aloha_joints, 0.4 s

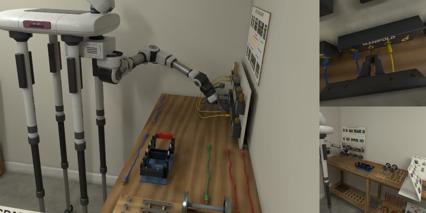R joints -69 100 105 103 114 41 -48, 857 169 68, 65 -1 -76, -1 -100 0, 12. Torso joints 683. Base. Camera 740 -1475 717, -14 92 -37, 98 17 4
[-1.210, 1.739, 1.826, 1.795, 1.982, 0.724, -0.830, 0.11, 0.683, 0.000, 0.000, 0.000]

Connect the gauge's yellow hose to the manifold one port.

[-1.159, 1.726, 1.826, 1.721, 1.962, 0.724, -0.801, 0.00, 0.683, 0.000, 0.000, 0.000]
